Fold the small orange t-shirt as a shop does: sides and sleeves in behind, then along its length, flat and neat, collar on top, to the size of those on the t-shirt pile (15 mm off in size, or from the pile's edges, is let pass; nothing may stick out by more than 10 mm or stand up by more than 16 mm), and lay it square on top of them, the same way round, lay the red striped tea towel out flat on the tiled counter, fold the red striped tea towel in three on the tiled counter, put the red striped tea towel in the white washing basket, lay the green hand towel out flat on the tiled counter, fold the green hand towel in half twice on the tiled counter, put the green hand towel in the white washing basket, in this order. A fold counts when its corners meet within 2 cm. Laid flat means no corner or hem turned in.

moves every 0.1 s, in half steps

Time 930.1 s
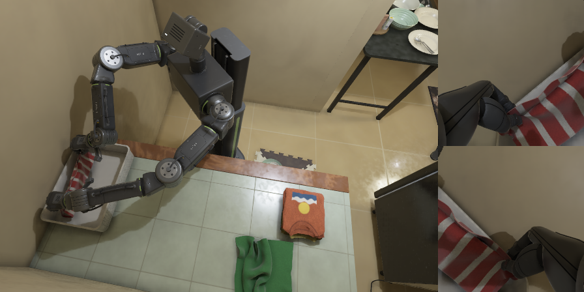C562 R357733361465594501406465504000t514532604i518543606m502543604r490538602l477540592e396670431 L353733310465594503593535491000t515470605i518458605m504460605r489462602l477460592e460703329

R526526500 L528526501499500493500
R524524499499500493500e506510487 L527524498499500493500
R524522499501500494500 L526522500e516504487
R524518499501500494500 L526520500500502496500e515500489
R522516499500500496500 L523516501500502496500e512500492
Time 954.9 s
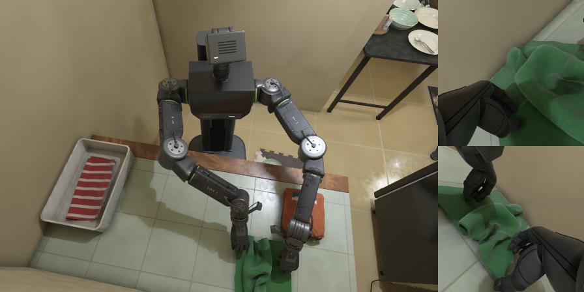C562 R527754279500600494506494400055t512505605i518573605m503573605r490574602l477574592e462693344 L565758260500600500515500599015t513473604i517446605m503445605r490450602l476449592e591702353

R499512502
R499514502
R498514504501500498500
R498514504
R499514502
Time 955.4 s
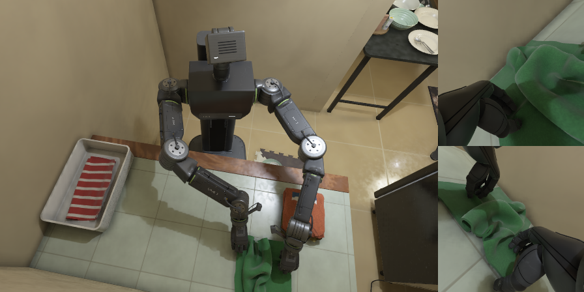C562 R527757279501600495506495400055t512505605i518573605m503573605r490574602l477574592e462695344 L565758260500600500515500599015t513473604i517446605m503445605r490450602l476449592e591702353

R497512501
R499512502
hold
R499498502 L498498504
Rt501500500
Rm500500501
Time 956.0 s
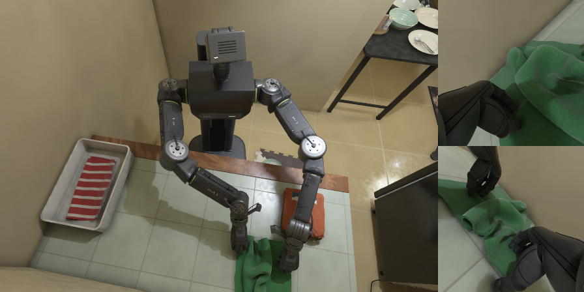C562 R527758279501600495506495400055t512505605i518573605m503573605r490574602l477574592e462696344 L565758260500600500515500599015t513474604i517446605m503445605r490450602l476449592e591702353

hold
Rm500501501
R497500503m500501500
hold
R497502501
R497504501
R497506501
hold
L497500501
hold
Rt500501499
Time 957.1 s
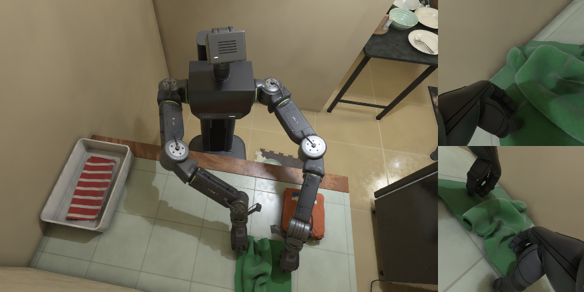C562 R527758279501600495506495400056t513505605i518573605m504573605r490574602l477574592e462696344 L565758260500600500515500599016t513474604i517445605m503445605r490450602l476449592e591702353

R499508502
Ri500499501
Rt500501500
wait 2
Rt500506501i500498500m500497501r500497500l500498500
R497506501t500511500i500493499m500491500r500491500l500493500
R498506499t500514501i500490500m500488500r500488500l500491499
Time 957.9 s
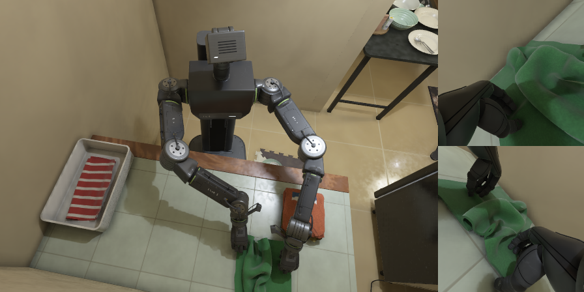C562 R527758279501600495506495400047t512509604i518569605m503568605r490568602l477568593e462696344 L565758260501600500515500599016t513474604i517445605m503446605r490450602l476449592e591702353

Ri500489500m500488500r500489500l500493499
R498506499499500502500t501508500i500496500m500499500r500496500
R498506499497500501500t502523495i500489498m500495499r500497500l500496500
R497506497t504536487i499482495m500491497r500497500l500495500
Rt504534485i499480494m500489497r500495500l500494500
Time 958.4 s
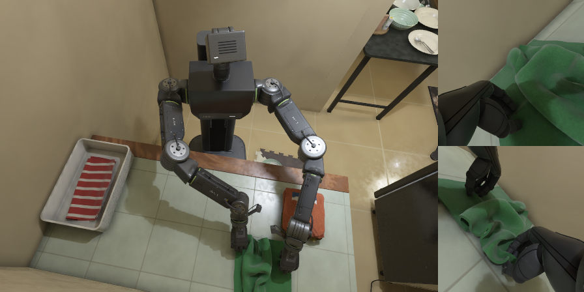C562 R527759278500600494506494400006t514537599i517554603m503556603r490558602l477560592e463696344 L565758259500600500515500599016t513475604i517445605m503446605r490450602l476449592e591702353

R498504499t502517492i500487496m500491498r500494500l500494500
R498502499t500506498i500492498m500496500r500494500l500494500
R499504497t500501500i500494499r500495500
Rt499498502i500495500m500498501r500496500l500496500
Rt499496502i500497500
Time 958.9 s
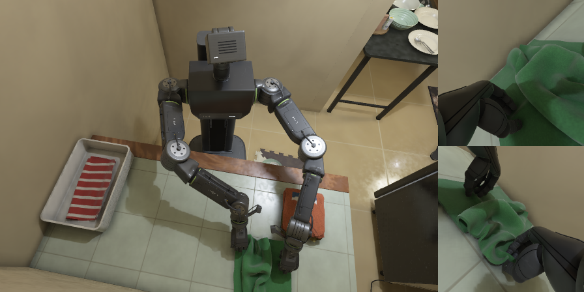C562 R527759277500600494506494400006t514533602i517552604m503552604r490550602l477552592e463697344 L565758260500600500515500599016t513474604i517445605m503446605r490450602l476449592e591702353

Rt499496502i500498500m500500501r500498500l500498500
R498506504500500500500t499497501i500499500m500500501r500498500l500498500
R498506504t499497501m500501501
Ri500500501
Rt499498501
Rt499498501i500501501r500499500
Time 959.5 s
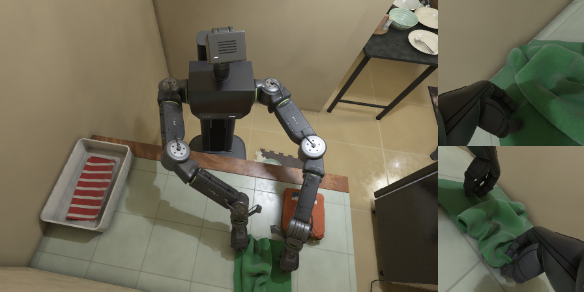C562 R527759277501600493506493400011t513528604i517552605m503551604r490548602l477550592e463697344 L565758260500600500515500599016t513474604i517445605m503446605r490450602l476449592e591702353

Rt500508498i500496499m500498500l500499500
R497506501t502521491i500489496m500494498r500499500
Rt504531484i500482493m501491497r500498500l500499500
R499504502t504527484l500499500
Rt503527485m500493497
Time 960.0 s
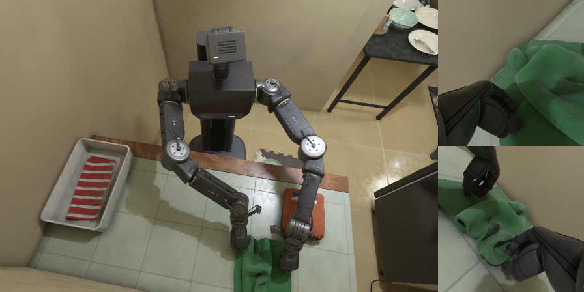C562 R527759277500600493506493400002t515534602i520549604m504548604r490546602l477548592e463697344 L565758260501600500515500599016t513474604i517445605m503446605r490450602l476449592e591702353

Rt502527484i496483493m500492497r500498500l500498500
R500504500t502528484
R498504499500500500500i498482492m500492497r500498500l500498500
Rt504528484m500492497
Ri502481492l500499500
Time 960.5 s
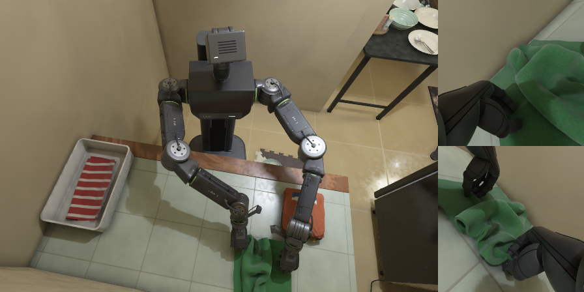C562 R527759276501600493506493400001t515535602i517550605m503546604r489544602l477546592e463697344 L565758260501600500515500599016t513474604i517445605m503446605r490450602l476449592e591702353

Rm501492497r500499500l500499500
Rt503529483i499480492l500499500
Rr500499500l500499500
Rm500492496
Rt502530482i498480491r500499500l500499500
Rm501491496
hold
Rm501492496
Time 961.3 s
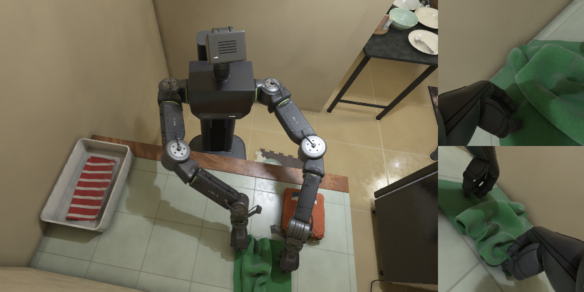C562 R527758276501600493506493400000t515534603i517549605m504545604r489542603l477544592e463697344 L565758260500600500515500599016t513474604i517445605m503446605r490450602l476449592e591702353

Rr500499500
R497498503
R497488503
R492478503
R489472504
R484472506500502500500l500499500
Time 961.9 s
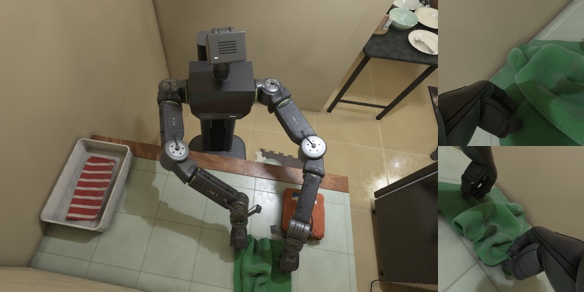C562 R526756277500600493506493400000t515534603i517549605m504545604r489542603l477544592e462695344 L565758259500600500515500599016t513475604i517445605m503446605r490450602l476449592e591702353

R481476509500504500500t503531482
R476482511500506500500
R470486513498508499500i500479491
R462488517498508499500m500491496
R459490519500508500500
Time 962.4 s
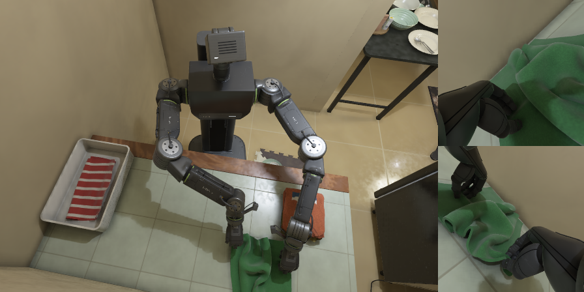C562 R521752279501600492502492400000t514534603i516549606m503545604r489542603l477543592e456692343 L565758259500600500515500599016t513475604i517445605m503446605r490450602l476449592e591702353

R456492522500508500500i501478490r500499500e462482501
R453494523500508500500t504532481i501478490m502491496l500499500
R453494523
R456496522499506502500
R466498518m500490495
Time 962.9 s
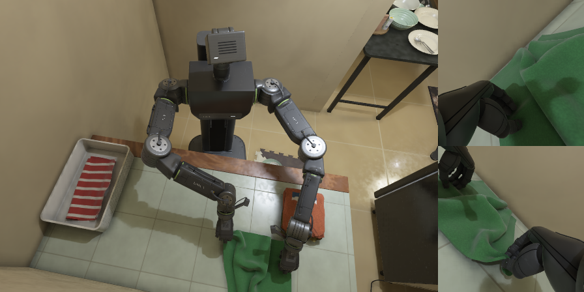C562 R512751283500600492497492400000t515535603i517549606m504545605r489541603l477542592e447688344 L565758259500600500515500599016t513475604i517445605m503446605r490450602l476449592e591702353

R480498511
hold
Rr500499500
hold
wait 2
R494498504
